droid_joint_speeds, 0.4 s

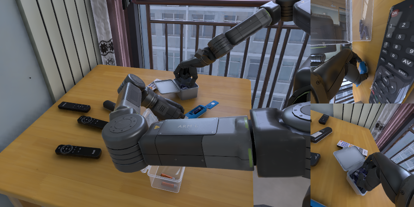R joints 112 42 -118 110 46 -48 98, 566 -121 51, 7 25 -96, 100 -4 6, 10, tips 17 29 106, 17 65 108, 7 43 74, -10 40 66, -22 39 60. L joints 85 29 -88 75 130 -92 -157, 450 59 13, -7 -64 -76, 99 -12 1, 20, tips 15 -23 124, 14 -71 125, 7 -45 62, -10 -43 56, -22 -42 51. Torso joints 175. Base. Camera 51 587 573, 57 -59 -58, -74 -67 -5

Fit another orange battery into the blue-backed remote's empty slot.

[0.48, 0.04, 0.06, 0.04, 0.67, -0.08, -0.42, 0.68, -0.006, -0.038, 0.006, -0.005, 0.039, 0.005, 0.000, 0.000, 0.000, 0.000, 0.000, 0.000, 0.000, 0.000, 0.000, -0.02, -0.01, -0.01, -0.02, 0.00, 0.00, -0.02, 0.95, 0.000, 0.000, 0.000, 0.000, 0.000, 0.000, 0.000, 0.000, 0.000, 0.000, 0.000, 0.000, 0.000, 0.000, 0.000, 0.006, 0.000, 0.000, 0.000]
